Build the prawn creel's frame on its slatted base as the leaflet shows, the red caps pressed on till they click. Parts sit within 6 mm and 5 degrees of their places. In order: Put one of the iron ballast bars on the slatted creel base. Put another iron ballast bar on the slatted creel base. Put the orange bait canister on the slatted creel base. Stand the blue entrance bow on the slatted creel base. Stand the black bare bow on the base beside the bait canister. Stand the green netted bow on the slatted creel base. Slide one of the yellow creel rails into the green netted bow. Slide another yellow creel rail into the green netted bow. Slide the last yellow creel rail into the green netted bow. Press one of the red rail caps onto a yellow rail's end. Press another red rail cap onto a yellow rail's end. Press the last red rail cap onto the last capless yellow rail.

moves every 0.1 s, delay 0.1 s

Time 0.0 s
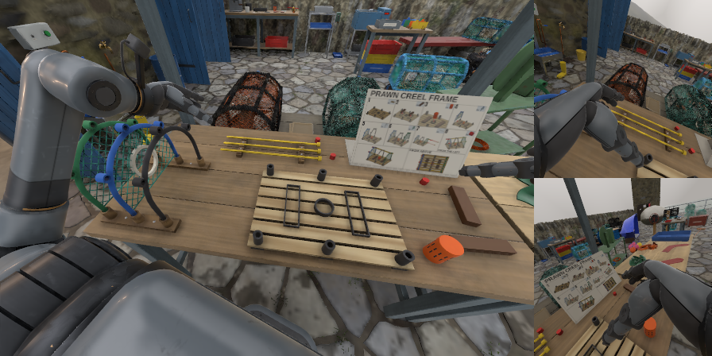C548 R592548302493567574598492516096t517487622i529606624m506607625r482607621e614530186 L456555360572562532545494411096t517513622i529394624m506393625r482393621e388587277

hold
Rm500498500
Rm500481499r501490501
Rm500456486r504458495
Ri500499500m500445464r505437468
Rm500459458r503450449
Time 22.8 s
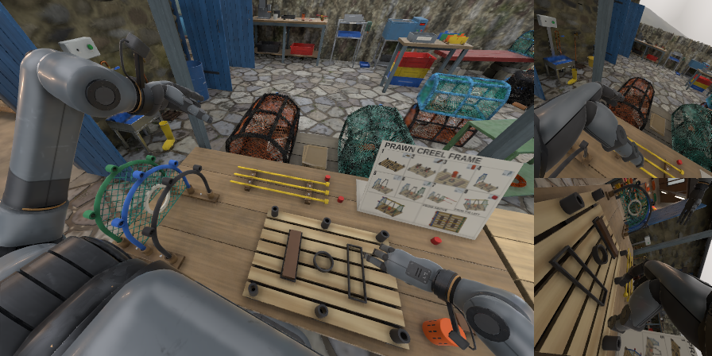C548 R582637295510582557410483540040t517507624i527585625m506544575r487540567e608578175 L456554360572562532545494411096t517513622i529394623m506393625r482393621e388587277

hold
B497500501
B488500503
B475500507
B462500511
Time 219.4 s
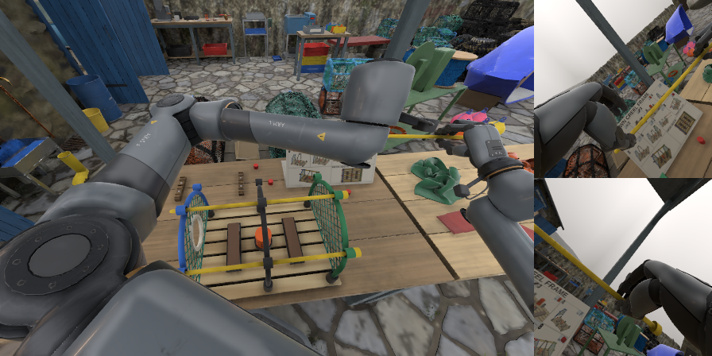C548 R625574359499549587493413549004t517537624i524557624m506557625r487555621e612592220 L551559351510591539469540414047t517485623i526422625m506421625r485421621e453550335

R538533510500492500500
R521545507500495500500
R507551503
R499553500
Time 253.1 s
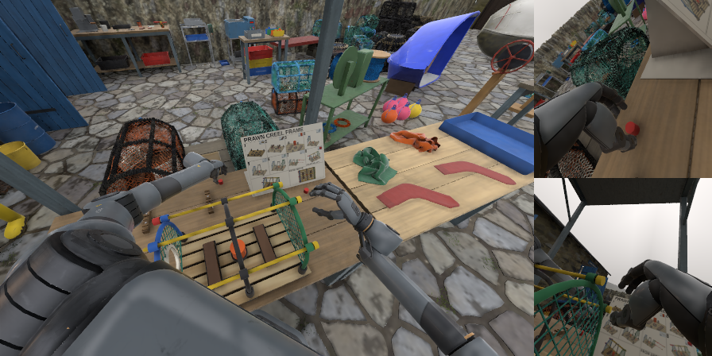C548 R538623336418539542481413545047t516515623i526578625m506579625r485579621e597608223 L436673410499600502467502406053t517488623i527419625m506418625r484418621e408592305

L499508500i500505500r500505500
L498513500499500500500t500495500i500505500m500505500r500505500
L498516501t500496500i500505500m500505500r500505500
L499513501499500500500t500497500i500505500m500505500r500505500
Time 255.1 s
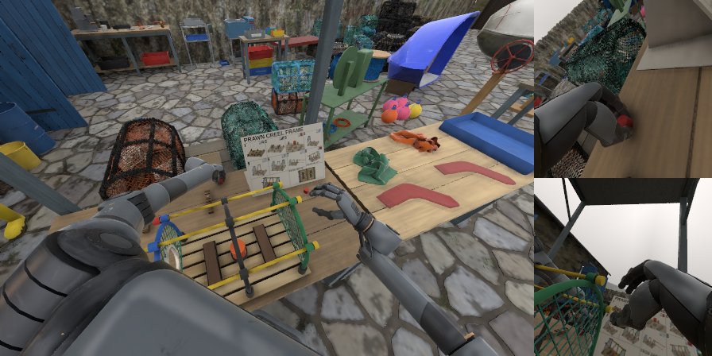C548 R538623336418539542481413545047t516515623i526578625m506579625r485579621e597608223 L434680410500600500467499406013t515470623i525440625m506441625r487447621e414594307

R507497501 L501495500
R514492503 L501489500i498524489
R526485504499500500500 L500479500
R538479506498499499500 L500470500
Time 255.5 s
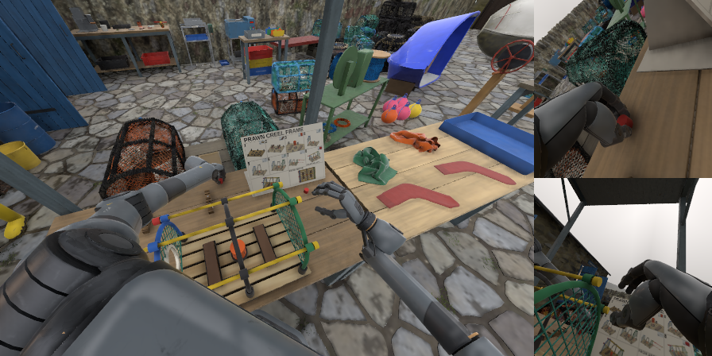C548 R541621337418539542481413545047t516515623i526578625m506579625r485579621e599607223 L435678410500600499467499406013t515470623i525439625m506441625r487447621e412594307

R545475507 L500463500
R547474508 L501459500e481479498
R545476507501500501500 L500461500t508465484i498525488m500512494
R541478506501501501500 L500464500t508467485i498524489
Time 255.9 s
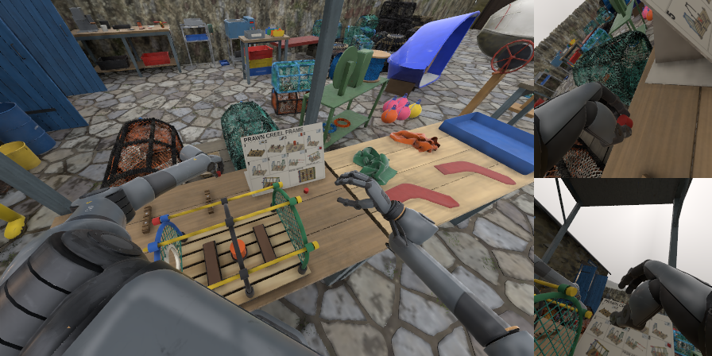C548 R560611340419541541480414546047t516515623i526578625m506579625r485579621e607598226 L435663410499600500467500406013t515470623i525439625m506441625r487447621e404587305

R530484504501501501500 L500474500
R519489502 L500484500
R508495501 L499493500t507467486m500511495
hold
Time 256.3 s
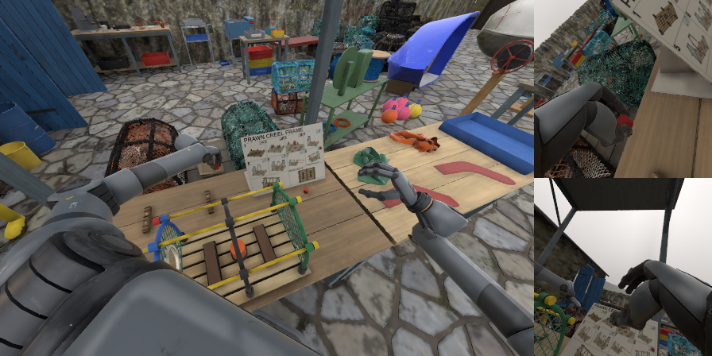C548 R573604342418539542482413545047t516515623i526578625m506579625r485579621e610593228 L435651410499600500467500406013t516470623i525439625m506441624r487447621e400581304

hold
hold
L501499500 B499500501
B492500509
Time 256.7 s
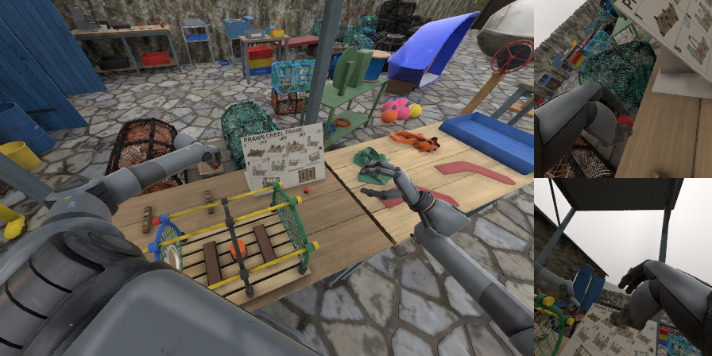C548 R574603342418539542482413545047t516515623i526578625m506579625r485579621e610593228 L435651410499600500467499406013t516470623i525439625m506441624r487447621e400581304

B478500522
L497499497 B463499538
R495496495 B451498549
R493495493 L493496493 B445497555
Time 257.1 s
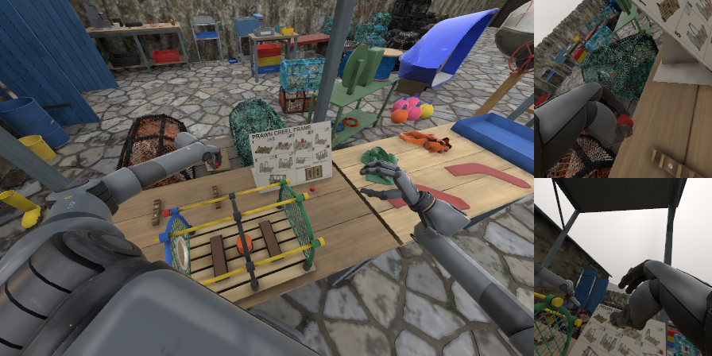C548 R573605341418539542482413546047t516515623i526578625m506579625r485579621e608593225 L434651409499600499467498406013t516470623i525439625m506441624r487447621e398581301

R495496494 B444497554
B448497549
B458498538
R506504504 L505502503 B472499524
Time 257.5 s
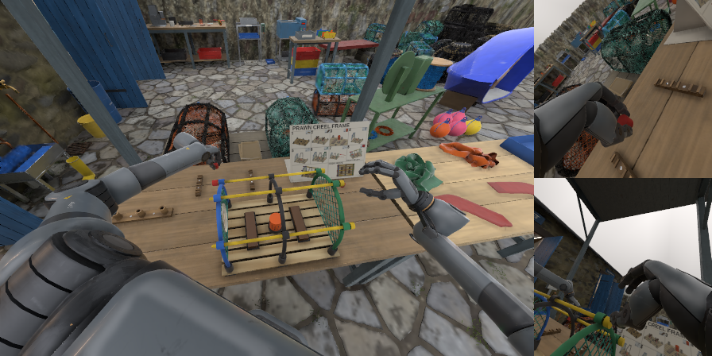C548 R574603342418539542481413545047t516515623i526578625m506579625r485579621e612593229 L435650410500600500467500406013t516470623i525439625m506441624r487447621e401581306

R505503503 L504502503 B487500510
L504502503
R503502503 L503502504
hold
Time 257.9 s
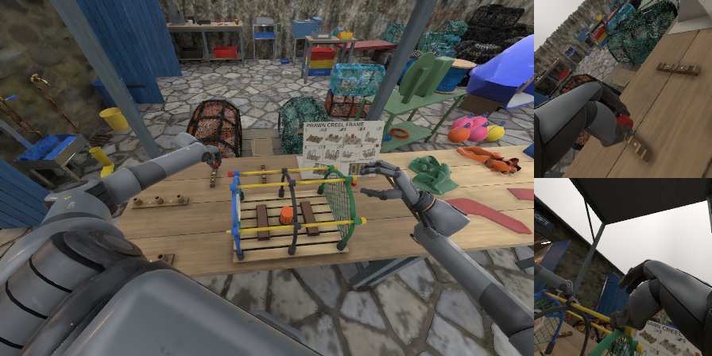C548 R574603342418539542482413545047t516515623i526578625m506579625r485579621e611593228 L435651410500600500467500406013t516470623i525439625m506441624r487447621e400581305

hold
hold
hold
hold
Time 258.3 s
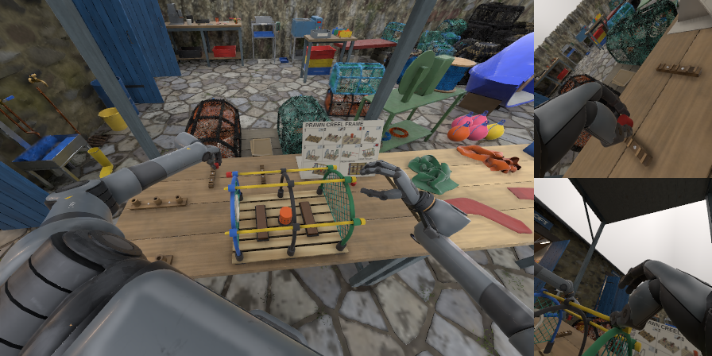C548 R574603342418539542482413545047t516515623i526578625m506579625r485579621e610593228 L435651410500600500467500406013t516470623i525439625m506441624r487447621e400581305

hold
hold
R503503502500501500500 L499498497501500498500
R507508504500503500500 L498496493501501495500
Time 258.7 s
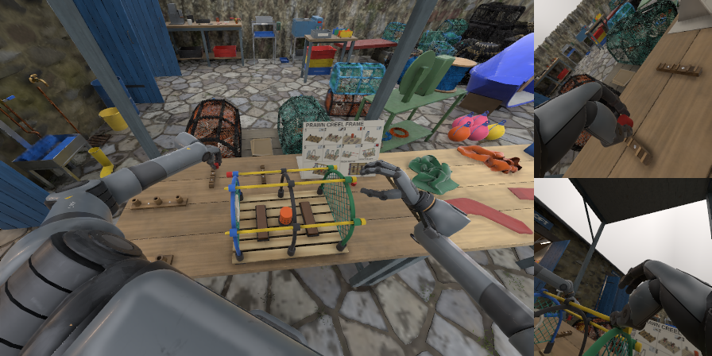C548 R574604342418539542482413545047t516515623i526578625m506579625r485579621e610593227 L435651410499600499467499406013t516470623i525439625m506441624r487447621e399581304

R514516508500507501500 L497494489502501490500
R520524513500510501500 L496492486503502486500
R524529516500512500500 L495491483503502484500t507465484i498527487
R525531517500513499500 L495490483504502482500t508461480i498529485m500512494
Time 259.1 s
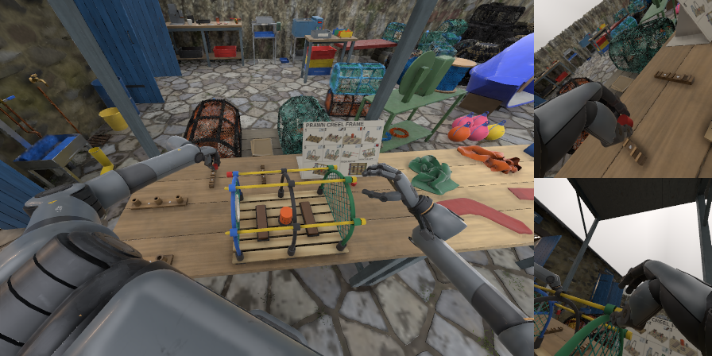C548 R581612347423538551488412547047t516515623i526578625m506579625r485579621e606597231 L434648405516599503465509407013t516470623i525439625m506441624r487447621e392578297

R519528515500512499500 L495491483504502481500t508457476i497532483m500514493
R509521511499509499500 L496491483504502482500t509455475i497533482
R496512506499505499500 L496491482504503482500m500515493
R488503501 L497491481503503482500
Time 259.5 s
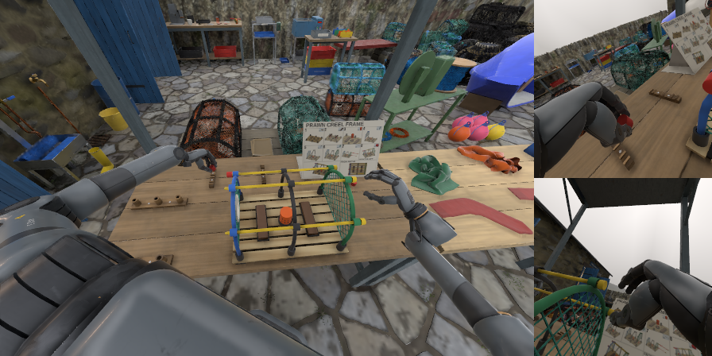C548 R588622353432539562494413549047t516515623i526578625m506579625r485579621e602601233 L433644398539592508467523408012t516469623i525439625m506441624r487447621e388579289

R484500498 L498490478503502481500
R484500497 L499490476504502482500
R486500498 L500489473504503482500
R489499499 L502488472504503481500
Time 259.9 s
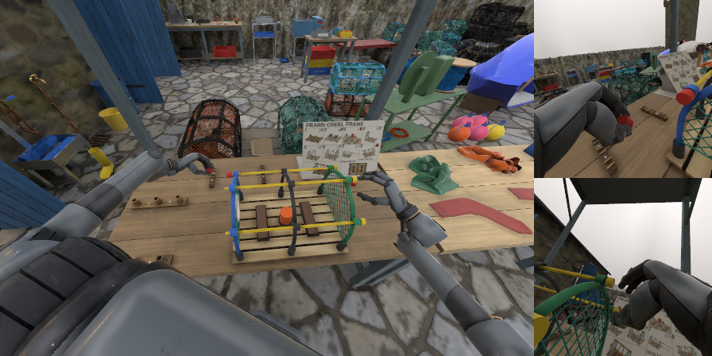C548 R582623353433540563494413549047t516515623i526578625m506579625r485579621e601603231 L433639389563577512472537411012t516469623i525439625m506441625r487447621e389589277

L504488470504503481500
L505488468504503482500
R500500499 L506487466504503482500
L506486465503503481500
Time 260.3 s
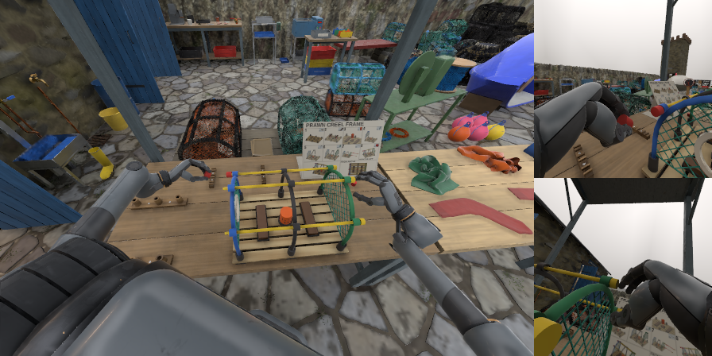C548 R579623353433540563494413549047t516515623i526578625m506579625r485579621e601604230 L435633376582556514480550415012t516469623i525439625m506441625r487447621e393599264

L507485465503503481500e512513473
L508485465504503482500e517516472
L509486464504503482500e525520472
L511486463504504481500e531521472
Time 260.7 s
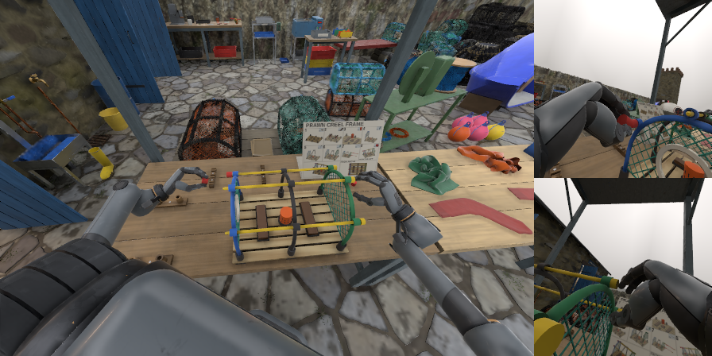C548 R579623352433540563494413549047t516515623i526578625m506579625r485579621e601604230 L438624359595528513494559420012t516469623i525439625m506441625r487447621e402608248

L513485464504504482500e533518474
L515486468504503484500e533516477
L519492481502502490500e530513485
L524497494501501495500
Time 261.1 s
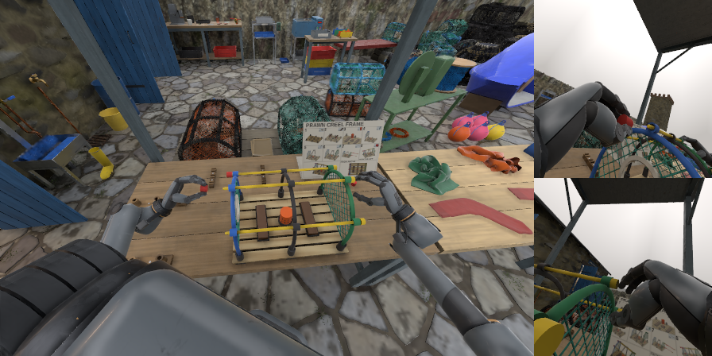C548 R579623352433540563494413549047t516515623i526578625m506579625r485579621e601604230 L444618344599503510506564424012t516469623i525439625m506441625r487447621e416615238

L522499500t510458478i497532483m500514493
L517500501t510464483i498528486m500512494
L509500501t509468486i498526488m500511495
Lm500510495
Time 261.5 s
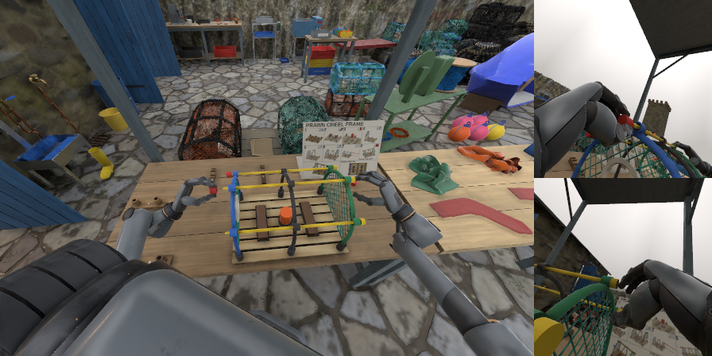C548 R579623352433540563494413549047t516515623i526578625m506579625r485579621e600604229 L452617343600500510507564424013t517470623i525439625m506442625r487447621e419617237

Lt505467486m500508496
hold
Lt503466485i498528487
Lt504465484m500508496
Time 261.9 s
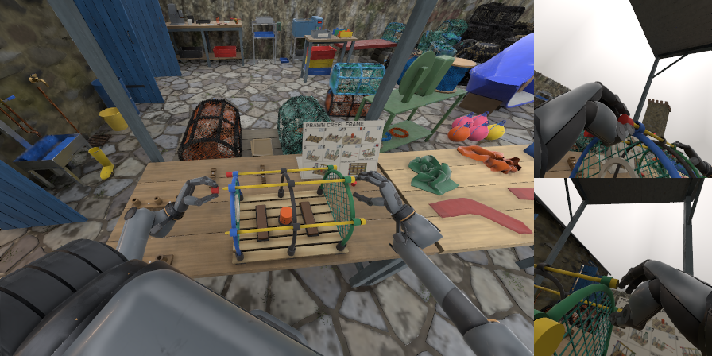C548 R579623352433540563494413549047t516515623i526578625m506579625r485579621e601604230 L453617344600500509507564424013t520470623i525439625m506443624r487447621e420617237

Lt504464484i498528486
Lt504463483i498529485m500509495
hold
Lt505462482i498530485m500510495
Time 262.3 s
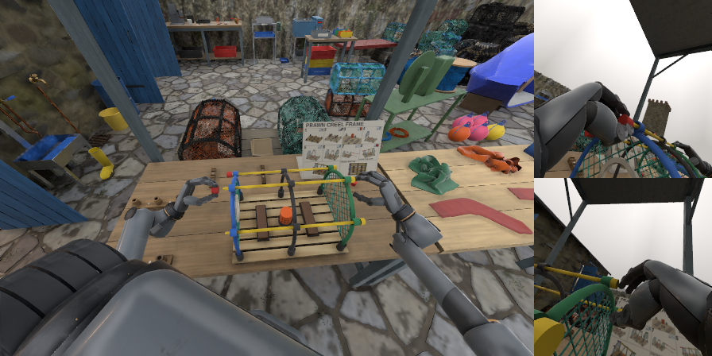C548 R579623352433540563494413549047t516515623i526578625m506579625r485579621e601604230 L453617344600500509507564424013t518470623i525439625m506442624r487447621e420617237

Lt506461481m500511495
L501500501500501499500t507461481
L502500501500502498500i498530484
R500500501 L504499501500502497500t507467486i498527487m500510495
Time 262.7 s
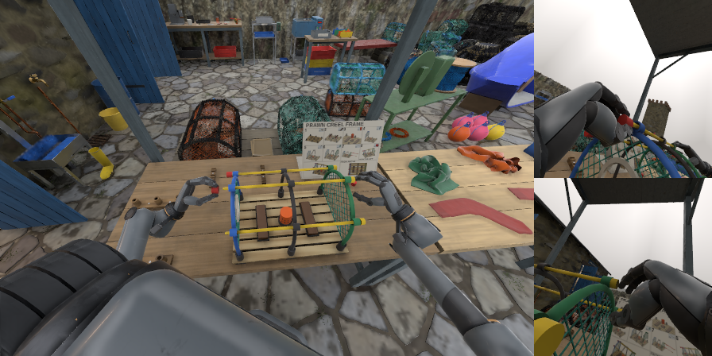C548 R579623352433540563494413549047t516515623i526578625m506579625r485579621e601604230 L453617344600500509507564424013t517470623i525439625m506442625r487447621e420617237

R501500501 L505499502500501497500t506468486
L506499502500501497500
R501500500501500501500 L508500501500501498500m500509496
L509500501500501499500
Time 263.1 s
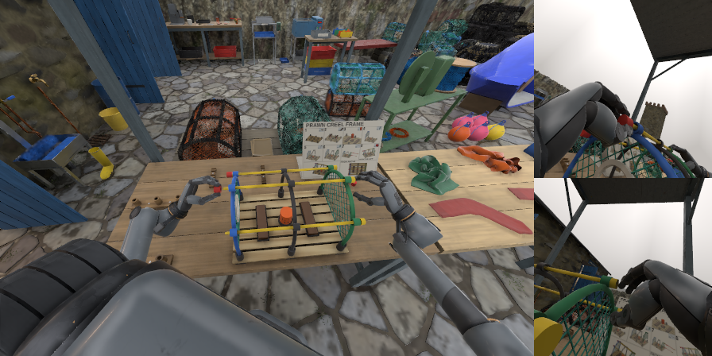C548 R580623353433540563494413549047t516515623i526578625m506579625r485579621e601604230 L455617344600495506508564424013t517470623i525439625m506442624r487447621e421618239

L510500501
L509500501
L508499501
R497500500 L508500501
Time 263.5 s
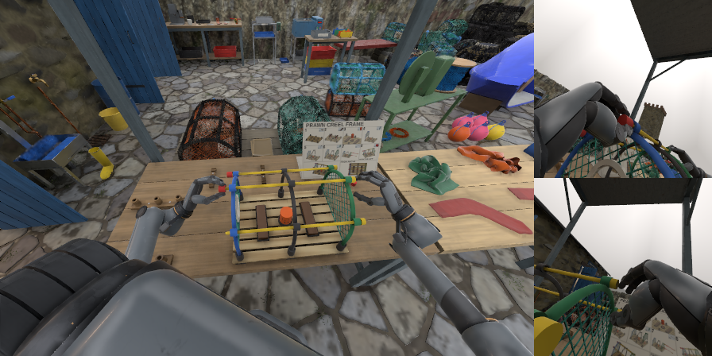C548 R580623353433538563495412548047t516515623i526578625m506579625r485579621e600604230 L459617345600494506508564424013t517470623i525439625m506442625r487447621e422619239

R494500500 L508500501
R491500499 L509500500t507463483i498529485m500511495
R487500499i500501500 L511500500t507459479i497531483m500512494
R484500499 L513500501t508455476i497533482m500513494
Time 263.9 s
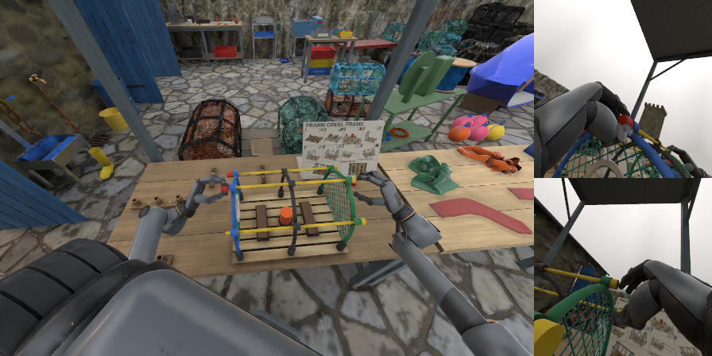C548 R580623353433538564496413548047t516515623i526578625m506579625r485579621e600604229 L461616345600494506508564424013t517470623i525440625m506442624r487447621e423619239

R482500499 L515500501t507454474i498530485m500513493
Ri500502500
R483501500
Ri500502500 L513500500
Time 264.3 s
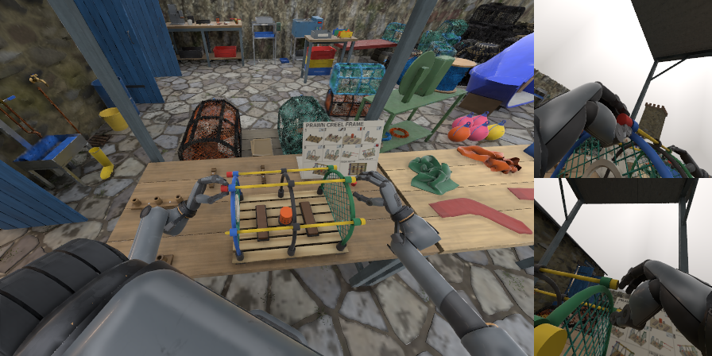C548 R579623353434538565498413549046t516515623i526577624m506579625r485579621e600605228 L462617345600494507509564423012t515470623i525440625m506443623r487447621e424619239

Ri500502501 L512500500
R488501501i500502501 L508500500
R493501501i500502501 L504500500
R500500502 L501500500
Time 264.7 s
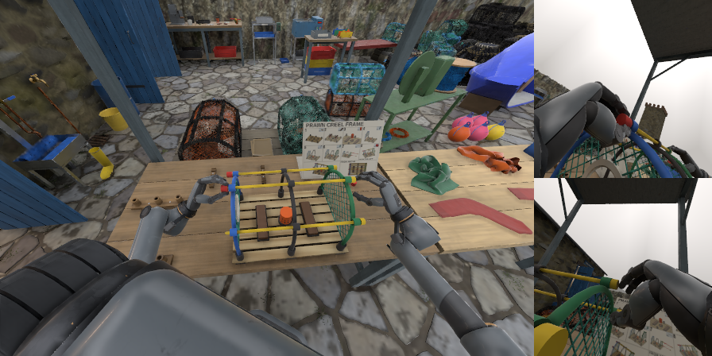C548 R579623353434537565498413549047t516515623i526578624m506579625r485579621e599605229 L461616345600494507509564423012t513469622i525440625m506442623r487447621e424619239

R505500502 L499501500
R505500501 L498501500
Ri500499500 Lt510459479i498528487m500513495
Lt511455475i498530485m500515494
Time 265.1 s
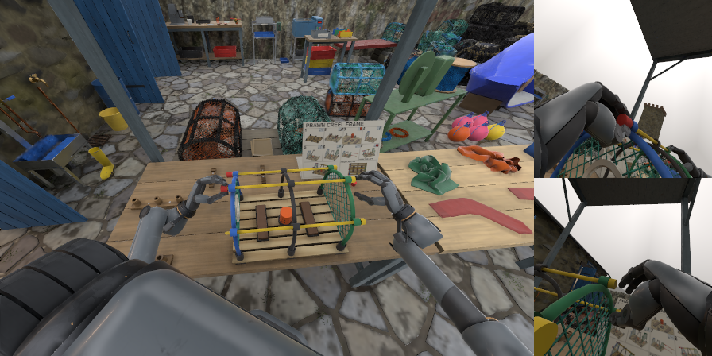C548 R581623353433538563496412548048t516515623i527580625m506579625r485579621e600604231 L461616345600494506508564424012t513469622i525440625m506442623r487447621e424619239

Lm500515493
R501499500 Lt508464484i498524490m500512495
R504499501 Lt503487496i499508497m500504498
R508499501 Lt500501500i500499500m500499500
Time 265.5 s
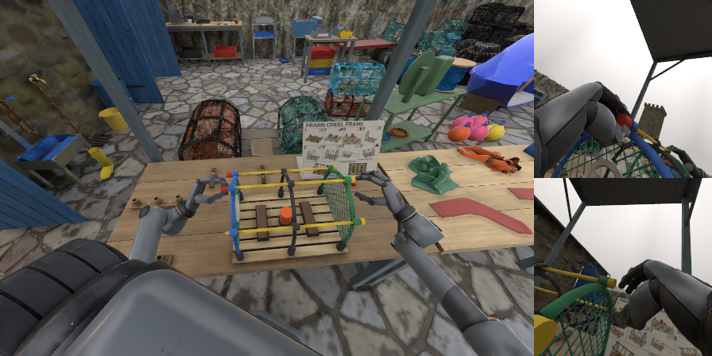C548 R582623353433538563495412548047t516515623i526579625m506579625r485579621e601603231 L461616345600494506508564424013t513470622i525439625m506441624r487447621e424619239

R514498502 Lt500501500i500499500m500499500r500498500
R519498502 Lt500501500i500499500m500498500r500497500
R516498501 Lt500501500i500499500m500498500r500497500
R510498501 L498500500t500504499i501495499m500494500r499493500
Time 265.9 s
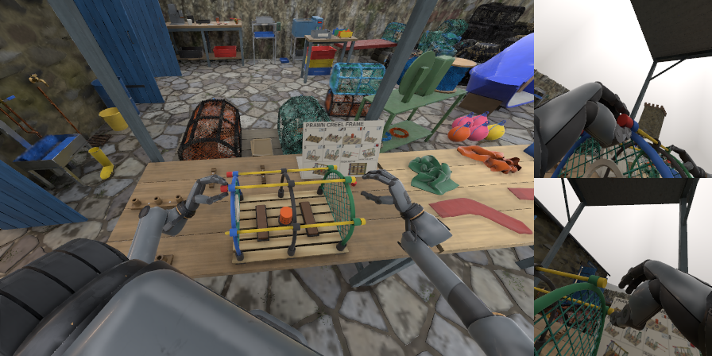C548 R588622353433539563495412548047t516515623i526579625m506579625r485579621e602602233 L461617345600494506508564424017t513472623i525437626m506439624r487445621e423619239

R505499501 L492500499t502509500i501489499m500489500r499487500
L485500499t503513501i501485499m500485501r498483500e492497501
L476499500t503513501i501486500m500485501r498481500
L470496502i501492500m500490500r499486500
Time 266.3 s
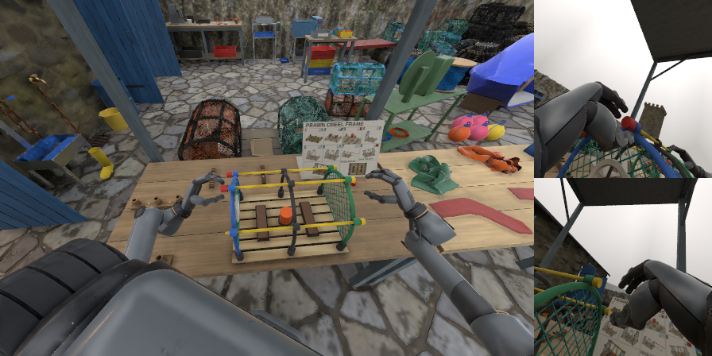C548 R590622354433538563495412548047t516515623i526579625m506579625r485579621e602601234 L454617345600494506508564424045t516484623i526422625m506423625r485426621e421618240

L469483509t501504500
L471468518
L474461522e490499519
L475460523
